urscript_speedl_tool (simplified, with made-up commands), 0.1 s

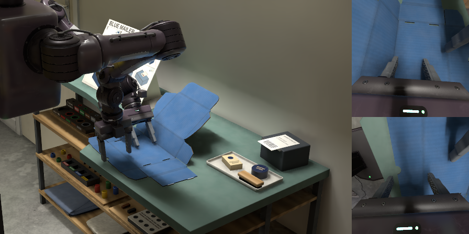R -171 875 1703, 8 100 5, 84 -9 53, 80. L -83 883 1811, 36 74 -57, -84 0 -54, 56. Base. Camera 901, 1 40 92, 100 -3 0

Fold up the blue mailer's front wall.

right: speedl(in_tool([0.002, -0.006, 0.010, 0.00, 0.00, 0.00]), a=5)
right: rq_move(70)
left: speedl(in_tool([-0.015, 0.008, 0.017, 0.00, 0.00, 0.00]), a=5)
left: rq_move(125)
set_base([0.000, 0.000, 0.00])
